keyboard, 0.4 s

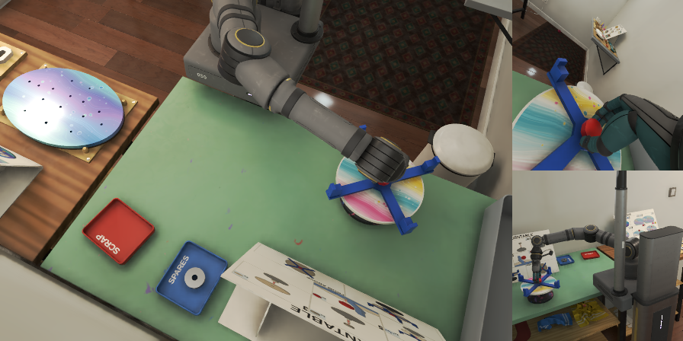R 307 739 388, 0 100 -1, 83 0 56, 28, tips 16 19 105, 18 60 105, 3 59 105. Base. Camera 851, 3 88 47, 100 -3 0

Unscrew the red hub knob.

> r1 e7 thumb 3 -25 8 index 1 17 5 middle -1 9 3
